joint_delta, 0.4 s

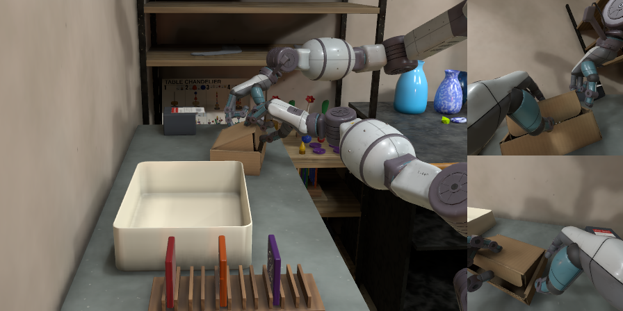R joints 55 52 -45 94 69 -46 32, 766 -257 83, -1 48 -88, 100 7 2, 37, tips 22 19 153, 21 97 154, 9 54 93. L joints 49 23 -65 105 -39 -49 91, 718 -131 97, 68 -38 -63, -68 1 -73, 23, tips 24 -31 153, 22 -93 154, 8 -55 89. Torso joints 526. Base. Camera 650 1313 504, 9 -94 -32, -100 -10 1

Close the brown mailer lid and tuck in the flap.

R505496496493504489496500t500499500i498501500m500500500 L548509495523735430415508t497507501i499499500m500500504 T499 B500500500
